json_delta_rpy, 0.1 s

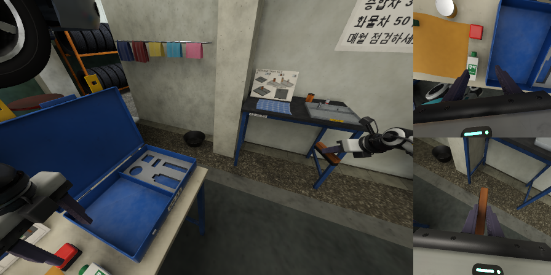R 572 -660 111, 64 -8 -77, -13 -99 0, 21. L 319 291 170, -3 -5 -100, 97 -23 -2, 70. Base. Camera 157 -12 559, 80 -11 -59, -13 -99 0

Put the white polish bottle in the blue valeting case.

{"right": {"grip": 0.00}, "left": {"position": {"x": -14.9, "y": -5.8, "z": -16.9}, "rotation": {"roll": -3.3, "pitch": 0.7, "yaw": -4.3}}}
